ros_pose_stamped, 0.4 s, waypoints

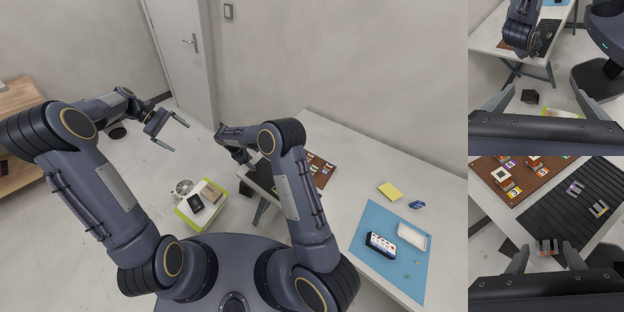R 513 -48 47, 1 -58 -82, -98 -18 12, 59. L 488 261 232, -8 -74 -67, -91 33 -25, 110. Camera 49 7 689, 61 4 -79, 7 -100 0
right_pose: {position: {x: 0.5126, y: -0.0485, z: 0.0471}, orientation: {x: 0.745, y: -0.595, z: 0.192, w: 0.233}}
right_gripper: {position: 0.0593}
left_pose: {position: {x: 0.4884, y: 0.2607, z: 0.2317}, orientation: {x: 0.483, y: -0.777, z: 0.319, w: 0.249}}
left_gripper: {position: 0.1100}

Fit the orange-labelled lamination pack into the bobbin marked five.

right_pose: {position: {x: 0.5101, y: -0.0559, z: 0.0184}, orientation: {x: 0.746, y: -0.596, z: 0.189, w: 0.230}}
left_pose: {position: {x: 0.4877, y: 0.2596, z: 0.2328}, orientation: {x: 0.483, y: -0.777, z: 0.318, w: 0.249}}
